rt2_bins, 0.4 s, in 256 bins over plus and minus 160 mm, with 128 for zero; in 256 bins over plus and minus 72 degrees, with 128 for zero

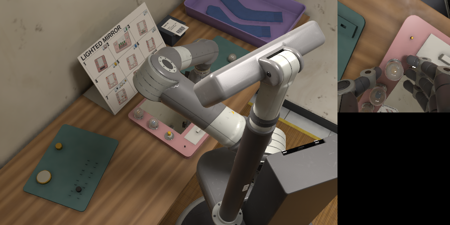R 492 22 67, 0 0 -100, -87 49 0, 48, tips 0 -37 176, 30 33 178, 0 35 178, -30 33 178. Base. Camera -357 430 1270, 55 -18 -81, -31 -95 0

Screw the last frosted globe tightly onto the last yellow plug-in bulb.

0 132 122 166 128 128 133 168 128 126 128 128 130 128 128 129 128 128 130 128 128 128 128
